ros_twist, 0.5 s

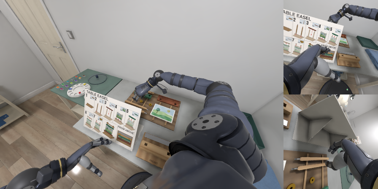R 504 -336 954, 34 7 -94, 5 99 9, 34, tips 15 23 125, 23 71 125, 6 71 125, -10 40 66, -22 39 60. L 302 9 977, -52 -57 -64, -74 67 0, 96, tips 15 12 123, 21 -106 124, 4 -106 125, -13 -107 122, -28 -104 102. Base. Head -38 44. Camera 114 -51 1462, 56 -45 -70, -62 -78 0

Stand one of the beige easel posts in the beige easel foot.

right_twist: {linear: {x: 0.049, y: 0.024, z: -0.125}, angular: {x: -0.09, y: -0.15, z: 0.67}}
right_gripper: {position: 0.034}
right_thumb: {thumb_x: 0.000, thumb_y: 0.000, thumb_z: 0.000}
right_index: {index_x: 0.000, index_y: 0.000, index_z: 0.000}
right_middle: {middle_x: 0.000, middle_y: 0.000, middle_z: 0.000}
right_ring: {ring_x: 0.000, ring_y: 0.000, ring_z: 0.000}
right_little: {little_x: 0.000, little_y: 0.000, little_z: 0.000}
left_twist: {linear: {x: 0.000, y: 0.000, z: 0.000}, angular: {x: 0.00, y: 0.00, z: 0.00}}
left_gripper: {position: 0.096}
left_thumb: {thumb_x: 0.000, thumb_y: 0.000, thumb_z: 0.000}
left_index: {index_x: 0.000, index_y: 0.000, index_z: 0.000}
left_middle: {middle_x: 0.000, middle_y: 0.000, middle_z: 0.000}
left_ring: {ring_x: 0.000, ring_y: 0.000, ring_z: 0.000}
left_little: {little_x: 0.000, little_y: 0.000, little_z: 0.000}
cmd_vel: {linear: {x: 0.000, y: 0.000}, angular: {z: 0.000}}
head: {pan: 0.00, tilt: 0.00}
